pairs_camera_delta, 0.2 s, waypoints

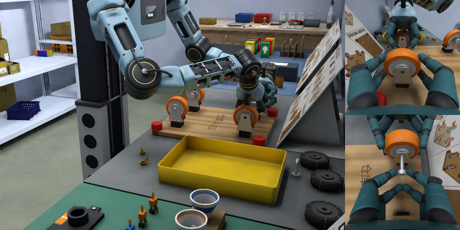R 266 -22 1231, 25 56 79, 92 12 -38, 16, tips 19 -17 131, 19 15 131, -19 7 128, -19 -7 128. L 295 -54 1294, -38 50 -78, -92 -13 36, 61, tips 19 38 131, 19 -39 131, -19 -40 131, -19 39 131. Base. Camera 1316, -1 -94 -34

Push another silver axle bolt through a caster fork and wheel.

R: position x=+7 y=-6 z=+15 grip=-14 thumb thumb_x=+0 thumb_y=+6 thumb_z=-2 index index_x=+0 index_y=-11 index_z=-4 middle middle_x=+0 middle_y=-2 middle_z=-1 ring ring_x=+0 ring_y=+3 ring_z=-1 | L: position x=+0 y=+0 z=+0 grip=-15 thumb thumb_x=+0 thumb_y=-6 thumb_z=+0 index index_x=+0 index_y=+9 index_z=-1 middle middle_x=+0 middle_y=+11 middle_z=-1 ring ring_x=+0 ring_y=-10 ring_z=-1 | base forward=+0 left=+0 turn_left=+0.0
